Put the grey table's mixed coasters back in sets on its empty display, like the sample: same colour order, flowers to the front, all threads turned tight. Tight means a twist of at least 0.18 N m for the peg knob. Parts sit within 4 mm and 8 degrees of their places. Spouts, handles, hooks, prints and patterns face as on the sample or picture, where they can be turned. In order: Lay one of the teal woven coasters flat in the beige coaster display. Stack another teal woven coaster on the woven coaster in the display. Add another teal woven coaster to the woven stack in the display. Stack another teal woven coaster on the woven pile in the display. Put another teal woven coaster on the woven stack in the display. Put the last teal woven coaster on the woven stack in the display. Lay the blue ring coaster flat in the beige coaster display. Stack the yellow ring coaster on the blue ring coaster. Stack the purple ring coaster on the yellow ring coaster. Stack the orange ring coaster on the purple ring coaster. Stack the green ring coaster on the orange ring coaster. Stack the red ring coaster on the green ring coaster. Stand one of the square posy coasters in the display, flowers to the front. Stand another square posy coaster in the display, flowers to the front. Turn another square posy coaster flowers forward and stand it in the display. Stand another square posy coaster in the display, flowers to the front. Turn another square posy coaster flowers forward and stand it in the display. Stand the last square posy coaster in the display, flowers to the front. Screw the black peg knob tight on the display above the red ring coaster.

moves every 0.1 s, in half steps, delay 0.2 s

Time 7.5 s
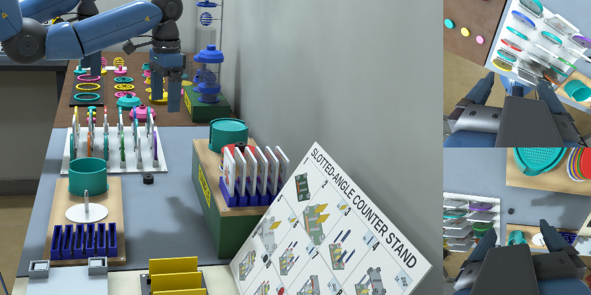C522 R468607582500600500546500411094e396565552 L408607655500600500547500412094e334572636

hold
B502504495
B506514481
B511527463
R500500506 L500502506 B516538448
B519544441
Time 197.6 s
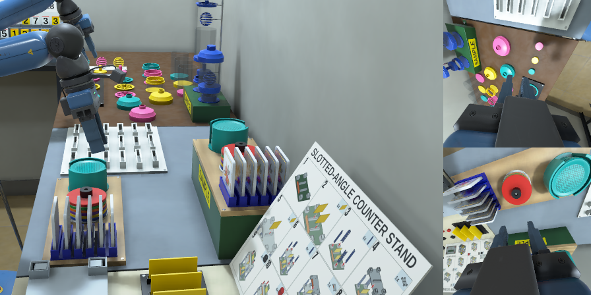C522 R438618536529595494490509599044e344578555 L397609706533592520408536488022e311577656

done
